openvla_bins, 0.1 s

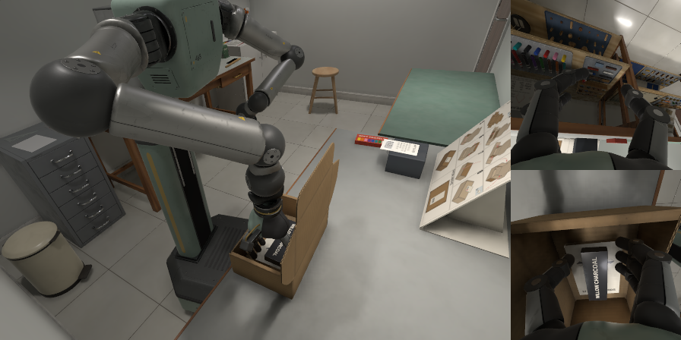R 40 203 675, 9 81 58, -86 -23 45, 63, tips 0 -43 145, 23 37 147, 0 38 147, -23 39 147. L 71 -44 1182, 47 78 41, 30 -58 76, 99, tips 0 49 145, 23 -19 146, 0 -69 146, -23 -47 147. Base. Camera 1388, -9 -81 -58

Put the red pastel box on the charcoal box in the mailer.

125 119 123 128 128 128 124 128 129 128 128 128 128 128 128 128 128 128 128 128 128 128 128 128 128 201 128 128 128 128 128 128 128 128 128 128 128 128 128 128 128
